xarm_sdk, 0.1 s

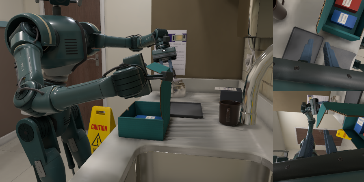R 499 -253 247, -7 100 0, 28 2 -96, 26. L 512 128 194, 26 -47 -84, -96 -23 -17, 26. Base. Camera 685 -973 336, -28 94 -20, 96 28 0
right.set_servo_cartesian([499.1, -252.6, 246.8, -89.9, -16.5, 3.8])
right.set_gripper_position(199)
left.set_servo_cartesian([512.0, 128.3, 193.9, -168.6, -30.9, -82.5])
left.set_gripper_position(199)
base.move(0.0, 0.0, 0.0)

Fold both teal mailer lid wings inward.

right.set_servo_cartesian([505.5, -263.2, 242.0, -97.0, -38.5, 9.1])
left.set_servo_cartesian([512.1, 128.3, 193.8, -168.6, -30.9, -82.5])
base.move(-0.1, 0.2, 0.0)
